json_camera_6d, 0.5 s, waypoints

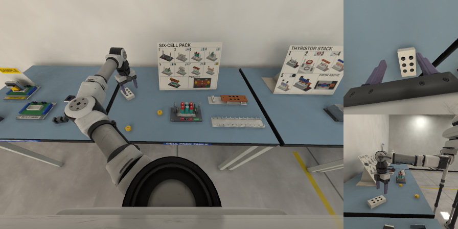R -270 -166 771, -1 60 80, -71 56 -43, 76. Base. Head 0 53. Camera 1410, 0 -60 -80
{"arm": {"position": [-0.270, -0.166, 0.771], "rotation": [0.707, 0.568, -0.421, -0.707, 0.563, -0.428], "gripper": 0.076}, "base": [0.000, 0.000, 0.000], "head": [0.000, 0.926]}

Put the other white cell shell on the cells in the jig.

{"arm": {"position": [-0.316, -0.171, 0.794], "rotation": [0.645, 0.616, -0.452, -0.764, 0.512, -0.393], "gripper": 0.076}, "base": [0.000, 0.000, 0.000], "head": [0.001, 0.924]}
